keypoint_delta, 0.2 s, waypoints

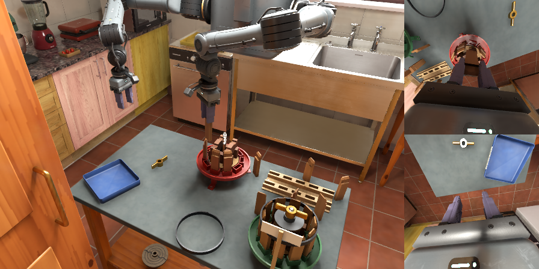R -327 629 1129, 0 100 0, -47 0 -88, 48. L 22 610 983, 0 100 -1, -45 0 89, 33. Base. Camera 1731, 0 58 82, 100 0 0

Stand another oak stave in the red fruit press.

R500500500501499500501499500 L494526503515500471485500529
